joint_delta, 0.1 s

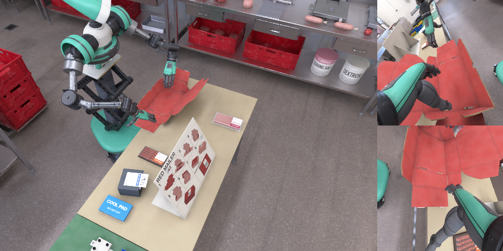R joints 45 56 -34 89 79 -80 -40, 509 -320 865, -13 -18 -98, 52 83 -22, 96, tips 15 -37 106, 21 129 107, 4 130 108, -13 131 105, -31 124 85. L joints 54 24 -37 93 69 -87 -32, 512 40 933, -1 0 -100, -23 97 1, 87, tips 15 3 125, 21 -99 126, 4 -99 125, -13 -100 122, -28 -100 105. Torso joints 249. Base. Camera 1221 -1162 2119, -27 59 -77, 90 43 1

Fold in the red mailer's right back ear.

R500500499502500500501500t500500501i500500500m500500501r500499499l500501499 L513451471398502534396503t500503499i500500499m500499500r500500500l500499499 B500500500
